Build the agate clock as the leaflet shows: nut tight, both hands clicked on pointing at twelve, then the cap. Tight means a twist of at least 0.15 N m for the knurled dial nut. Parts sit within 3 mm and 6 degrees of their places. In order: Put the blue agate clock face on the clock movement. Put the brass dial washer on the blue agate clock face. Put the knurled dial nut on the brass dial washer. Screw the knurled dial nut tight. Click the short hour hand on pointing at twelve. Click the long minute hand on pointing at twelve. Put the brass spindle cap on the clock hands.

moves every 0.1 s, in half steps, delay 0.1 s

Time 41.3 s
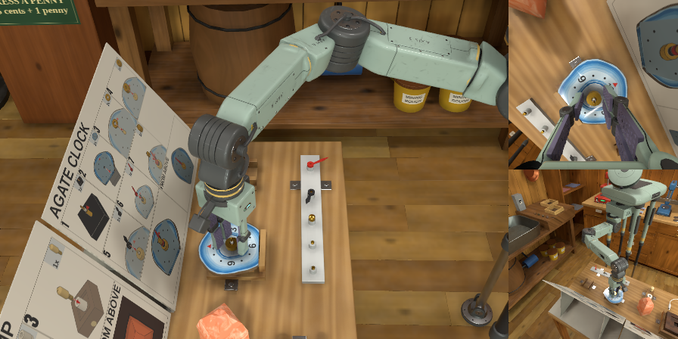C547 R478713405500600500413500549033e531660478

R500500500500388500500
R500500500500392500500
R500500502500390500500
R500500502500390500500
R498500500500388500500
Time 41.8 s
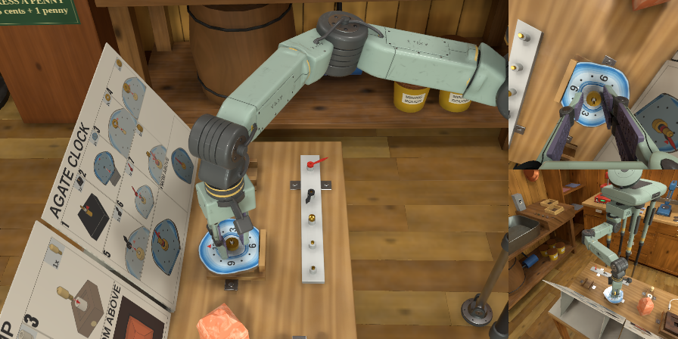C547 R478713405500600500414500450033e530663478

R498500500500390500500
R500500500500388500500
R500500500500406500467
R500500500500482500500
R500500500500566500500
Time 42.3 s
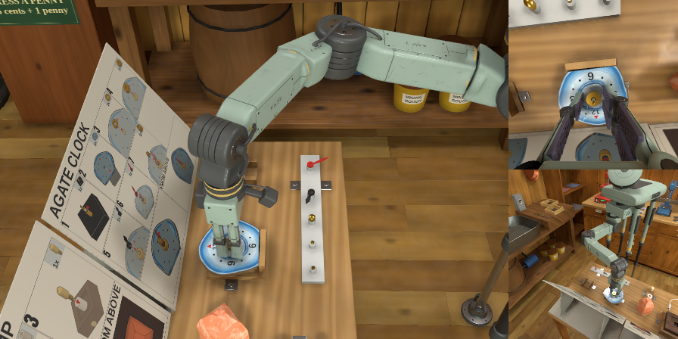C547 R478713405500600500486500401030e530665478

R500500500500606500500
R500500500500614500500e500498500
R500500500500618500500
R500500500500614500500
R500500500500614500500
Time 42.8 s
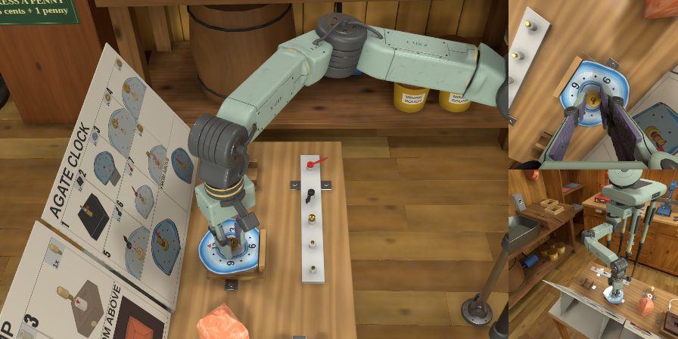C547 R478713405500600500410500456022e530664478

R500500500500614500500
R500500498500614500500
R500500498500614500500
R500500498500614500500
R500500500500612500500
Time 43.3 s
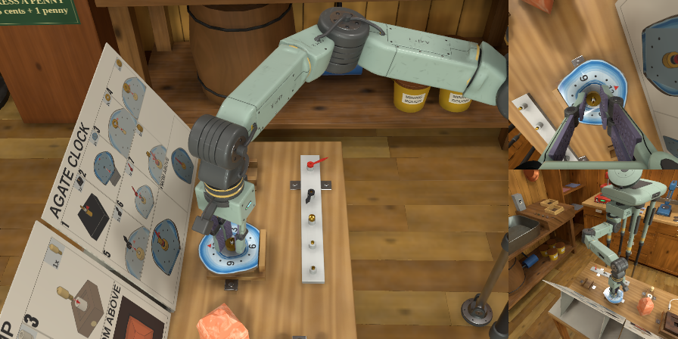C547 R478713405500600500418500557022e531661478

R500500500500612500500
R500500500500614500500
R500500500500616500500
R500500500500608500500
R500500500500588500500
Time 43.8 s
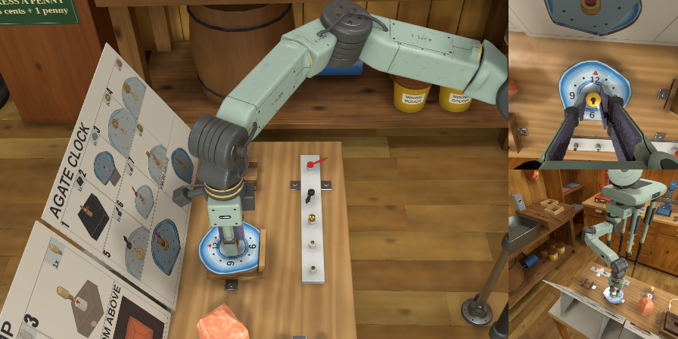C547 R478713405500600500509500600022e531657478

R500500498500568500500
R500500500500554500500
R500500500500552500500
R500500500500554500500
R498500500500554500500
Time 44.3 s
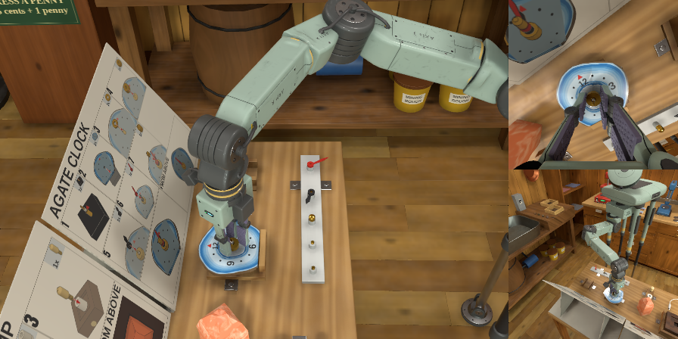C547 R478713405500600500564500577022e532655477

R498500500500552500500
R500500500500554500500
R500500500500554500500e500500500
R498500500500550500500
R498500500500532500500
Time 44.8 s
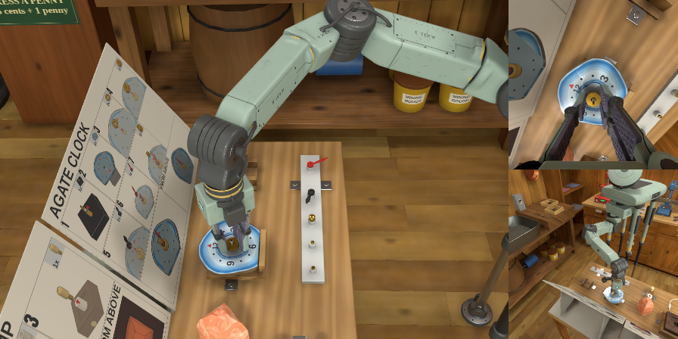C547 R478713405500600500593500538022e532653477

hold
hold
R500500500500500500500
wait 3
R500500500500500500512
hold
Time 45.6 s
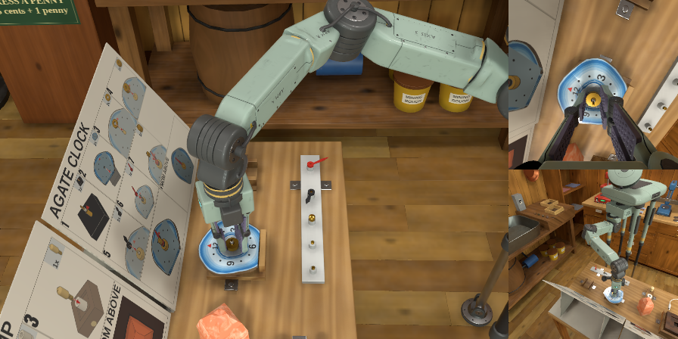C547 R478713405500600500596500529022e532653477

hold
hold
hold
hold
R500490498
R500478500500498500500
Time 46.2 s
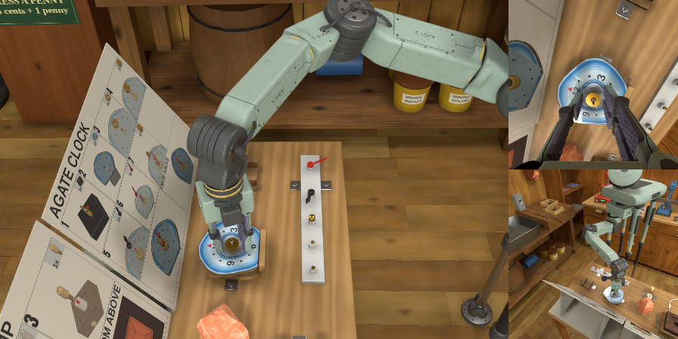C547 R478713405500600500596500529034e532653477

R506468504500482500500
R517462515500460500492
R536468531498436500500
R553480546500416500500
R562490555500408500500
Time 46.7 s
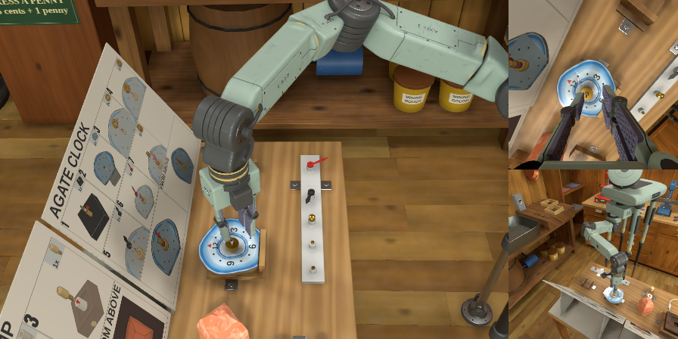C547 R482705408500600500584500554027e534650482

R566494557500406498500
R566498557500408498500
R568502557500406498500
R566504557500406498500
R564508557500408498500e529532568
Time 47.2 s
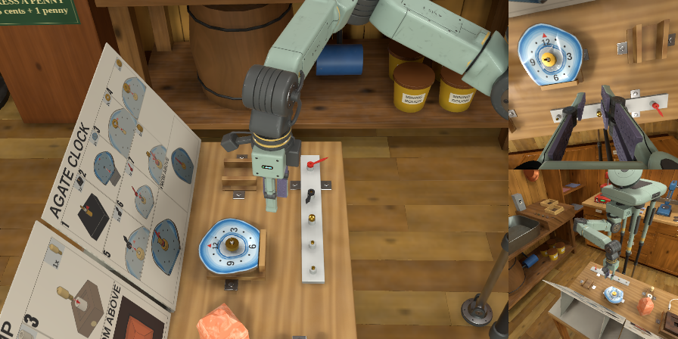C547 R499704423499600500513500599026e542651503

R560516552500406498500e528540562
R553522544500406498500e524542552
R540528533502408498500e515544537
R526530522502410498500
R515522513500426498500
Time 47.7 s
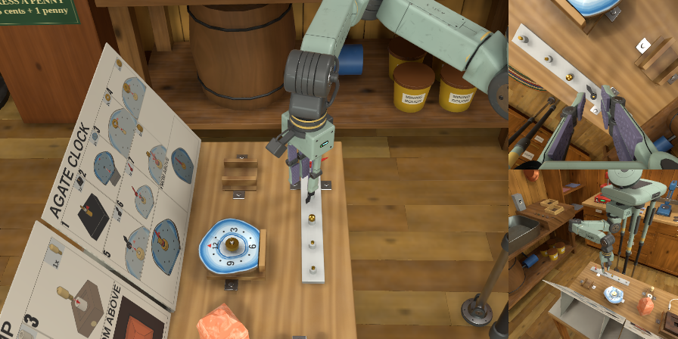C547 R514708436499600500432500574026e549661519

R510514507500446498500
R504506502500472500500
hold
hold
R500512500500500500500
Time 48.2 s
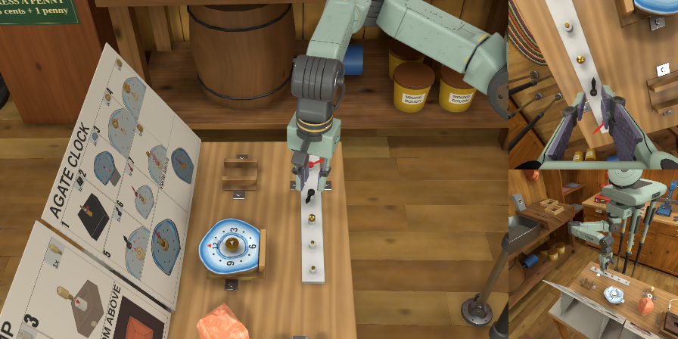C547 R516712438500600500408500540026e550666521

R500522500500498500500
R500524500
R498520500500498500500
R498516500
R500510500
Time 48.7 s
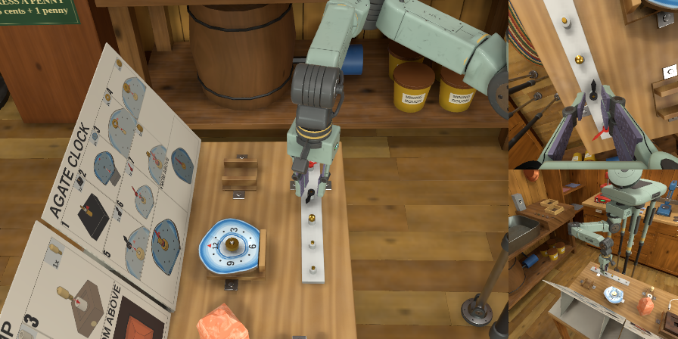C547 R516716438500600500408500539026e550668521

hold
hold
R500500500500500500481
hold
hold
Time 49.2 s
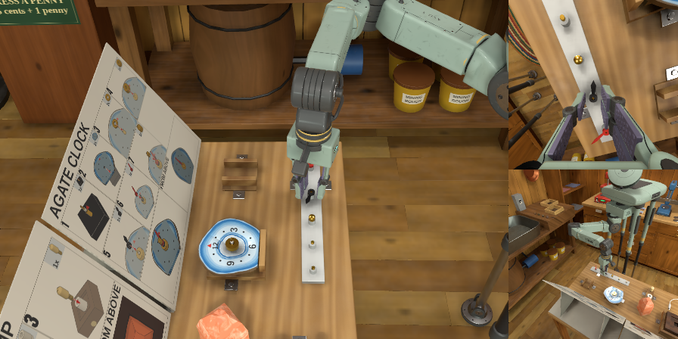C547 R516718438500600500408500538025e550668521

hold
hold
hold
hold
hold
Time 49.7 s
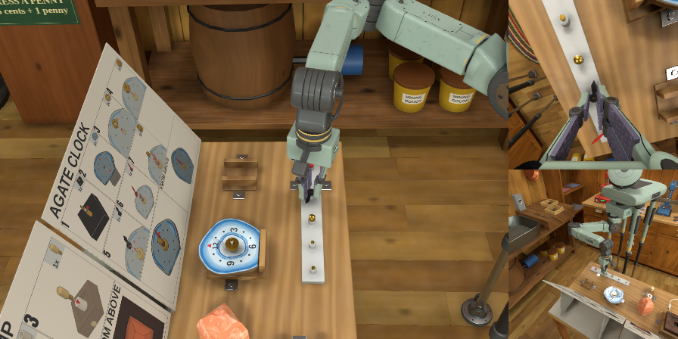C547 R516718438500600500408500538012e550668521

hold
hold
R500490500
R498480498500502500500
R492466493500512500500
R483454485500524500500
